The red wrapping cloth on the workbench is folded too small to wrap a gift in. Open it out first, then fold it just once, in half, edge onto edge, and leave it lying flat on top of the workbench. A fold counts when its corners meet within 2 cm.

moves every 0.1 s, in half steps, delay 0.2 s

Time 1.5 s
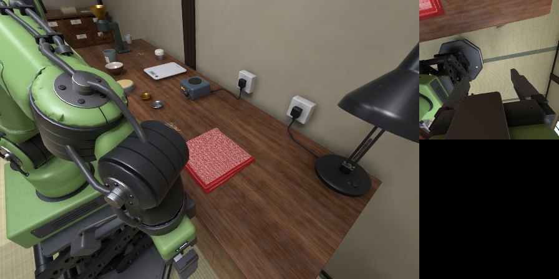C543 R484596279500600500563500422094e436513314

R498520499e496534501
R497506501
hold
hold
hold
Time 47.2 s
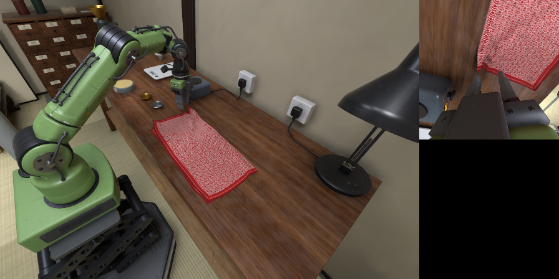C543 R472617428500600500465500406041e440542379

R471488474500464500500
R472488476500464500500
R474490477499464502500
R473494479499462502500
R475498479500462500500
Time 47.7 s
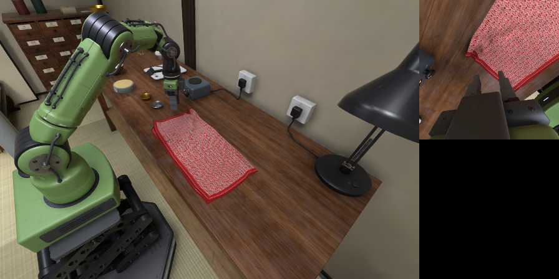C543 R465614422501600500499500400041e440534370

R477500482500464500500
R477500482499464502500
R478498482500464500500
R478500482500464500500
R478500482500464500500
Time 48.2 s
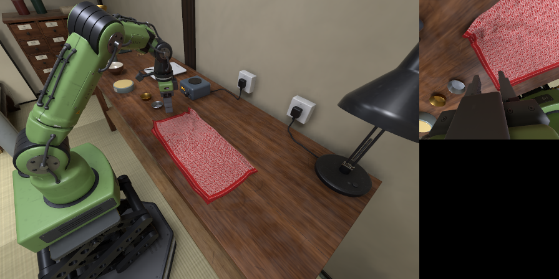C543 R458614417500600500533500405041e438529365

R478500482500462500500
R477498482502462501500
R477500482499464502500
R478500482500464500500
R478500484500464500500
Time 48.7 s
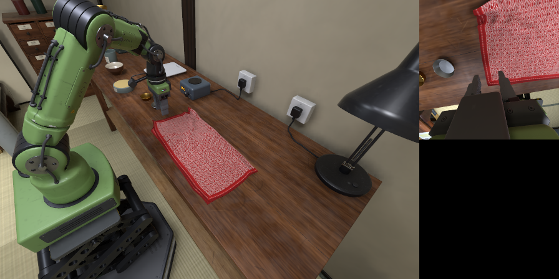C543 R452615413500600500563500422041e435525361

R477498482500464500500
R477500482500462500500
R478500482500462500500
R478500482500464500500
R478500482500464500500
